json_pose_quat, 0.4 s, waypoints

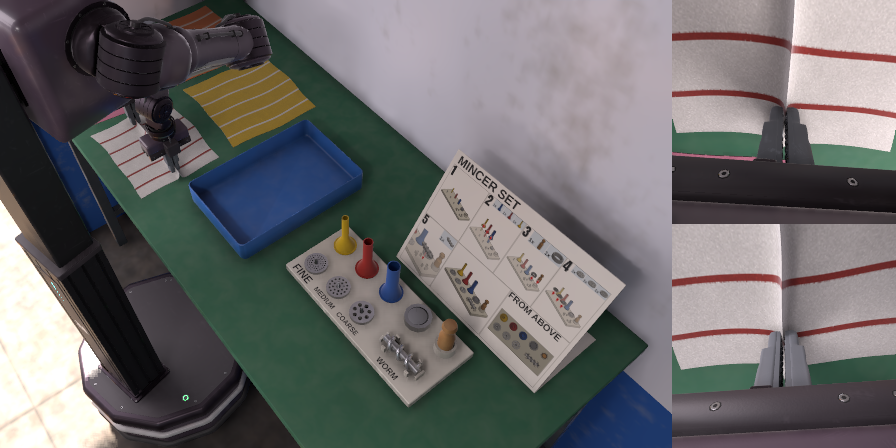R 235 38 20, 0 0 -100, 98 -21 0, 2. L 282 247 21, 1 0 -100, -98 21 -1, 2. Base. Camera -347 -1009 1267, 45 39 -80, 64 -77 -1
{"right": {"position": [0.235, 0.038, 0.020], "rotation": [0.001, 0.777, 0.630, 0.002], "gripper": 0.002}, "left": {"position": [0.282, 0.247, 0.021], "rotation": [0.002, -0.630, 0.777, -0.003], "gripper": 0.002}, "base": [0.000, 0.000, 0.000]}

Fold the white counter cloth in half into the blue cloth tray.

{"right": {"position": [0.240, 0.033, 0.068], "rotation": [-0.001, 0.775, 0.631, 0.000], "gripper": 0.000}, "left": {"position": [0.285, 0.245, 0.069], "rotation": [0.001, -0.634, 0.773, -0.001], "gripper": 0.000}}
